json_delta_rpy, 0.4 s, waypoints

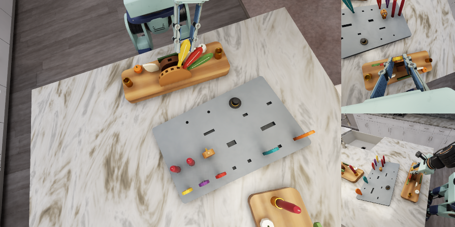R 426 98 219, 45 -27 -85, 8 -94 34, 33. Camera 811 76 700, -33 -11 -94, 16 97 -17

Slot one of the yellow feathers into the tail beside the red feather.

{"arm": {"position": {"x": 0.1, "y": -3.7, "z": -8.7}, "rotation": {"roll": -0.2, "pitch": -0.2, "yaw": -0.5}, "grip": 0.20}}
